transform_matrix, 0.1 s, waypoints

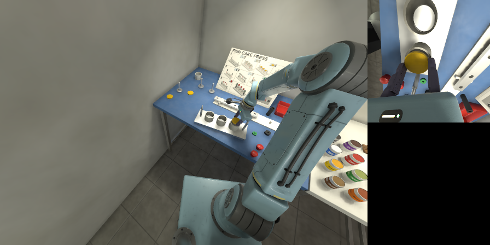R 517 -52 91, 0 21 -98, 100 7 1, 47. Camera 14 194 637, 61 8 -79, 13 -99 0
matrix: -0.070 0.998 0.000 0.517 0.976 0.069 0.206 -0.052 0.205 0.015 -0.979 0.091; gripper: 0.047

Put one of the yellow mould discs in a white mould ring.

matrix: -0.067 0.998 -0.016 0.517 0.977 0.068 0.204 -0.053 0.205 -0.002 -0.979 0.077; gripper: 0.037
